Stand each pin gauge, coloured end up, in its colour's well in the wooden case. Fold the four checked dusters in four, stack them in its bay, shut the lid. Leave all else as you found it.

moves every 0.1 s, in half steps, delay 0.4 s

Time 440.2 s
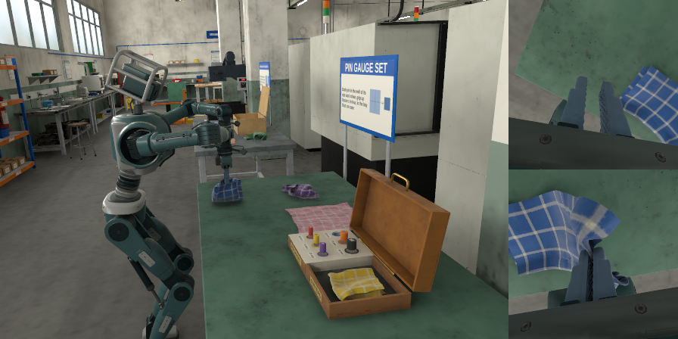C515 R462630677500600500515500401003e455561604 L457613755500600500548500412021e405557810

R499442513 L500496493500524500540
R499442513499500498500 L501494492498524501540
R501442512e494464512 L501494492498524501540
R504444499 L503496490500520497500
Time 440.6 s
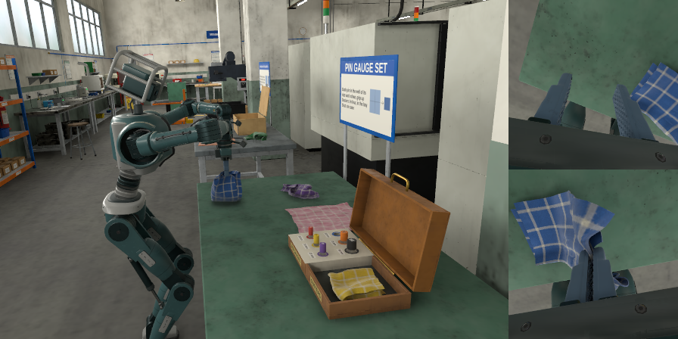C515 R463619679500600500515500401003e455556606 L457612754500600500533500406057e406557809

R510448479 L505498489500518490500
R514452464 L506500488500516486500
R514452461 L506502488500516483500
R512452462 L506502488500514483500
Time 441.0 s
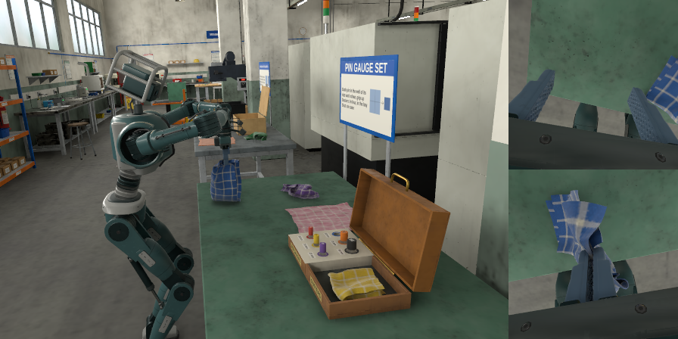C515 R463606682500600500515500401003e453549607 L457611752500600499517499401093e407557808

R515450462 L506502488501514484500
R515450462 L506502488500516486500
R515452462 L506502488499516484500
R512452462 L506500488499516484500e491498504
